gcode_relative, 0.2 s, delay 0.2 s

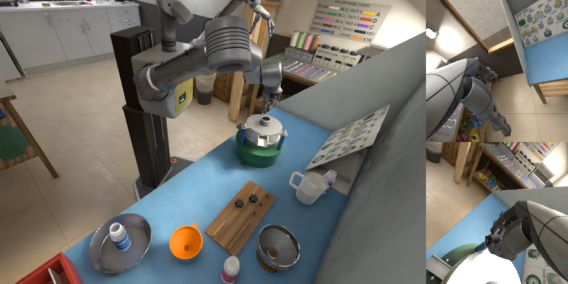R 524 48 986, -1 -1 -100, 31 95 -2, 23, tips 15 31 134, 27 69 135, 6 70 135, -11 47 60. L 385 556 1196, 0 0 -100, -100 0 0, 104, tips 9 10 133, 25 -112 135, 7 -113 135, -11 -113 131. Base. Camera 502 -834 1464, -19 74 -65, 95 30 7

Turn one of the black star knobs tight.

T1 G91 G1 X0.2 Y0.4 Z0.9 A0.3 B0.0 C-20.8 S8.1
T1 M100 (middle) 0.3 -1.0 -0.8
T2 G91 G1 X0.1 Y-0.4 Z0.2
